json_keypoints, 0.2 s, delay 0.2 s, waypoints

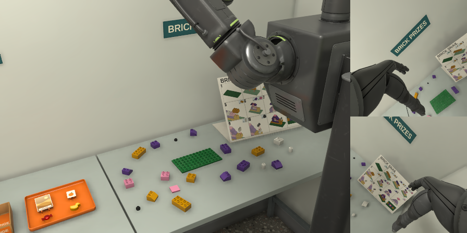R 401 -377 464, 0 0 -100, 100 0 0, 81, tips 13 -11 103, 20 89 104, 5 90 105, -9 34 56, -18 32 50. L 465 49 547, 0 0 -100, -100 0 0, 81, tips 13 11 103, 20 -89 104, 5 -90 105, -8 -34 56, -18 -33 50. Base. Camera -509 663 817, 81 -37 -46, -43 -90 -3
{"right": {"points": [401.0, -377.1, 584.4, 351.1, -376.7, 464.3, 451.7, -376.7, 464.5], "thumb": [12.6, -10.6, 103.2], "index": [19.8, 88.9, 104.3], "middle": [5.2, 89.6, 105.3], "ring": [-8.6, 33.9, 55.6], "little": [-18.1, 32.5, 49.9]}, "left": {"points": [464.2, 48.6, 667.4, 414.4, 48.9, 547.2, 515.0, 49.0, 547.6], "thumb": [12.7, 10.6, 103.2], "index": [19.8, -88.9, 104.3], "middle": [5.3, -89.5, 105.2], "ring": [-8.5, -33.7, 55.8], "little": [-18.1, -33.2, 49.9]}, "base": [0.0, 0.0, 0.000]}

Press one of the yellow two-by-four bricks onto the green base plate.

{"right": {"points": [409.0, -374.8, 582.3, 358.6, -374.8, 462.4, 459.2, -374.7, 462.3], "thumb": [12.5, -10.3, 103.3], "index": [19.9, 89.0, 104.3], "middle": [5.3, 89.6, 105.3], "ring": [-8.7, 33.9, 56.1], "little": [-17.9, 32.5, 49.8]}, "left": {"points": [472.7, 50.8, 664.3, 422.4, 50.8, 544.3, 523.0, 50.9, 544.3], "thumb": [12.7, 10.4, 103.3], "index": [19.9, -89.0, 104.3], "middle": [4.8, -89.6, 105.2], "ring": [-8.5, -33.9, 55.8], "little": [-17.9, -33.2, 49.9]}, "base": [70.9, 57.6, -0.097]}
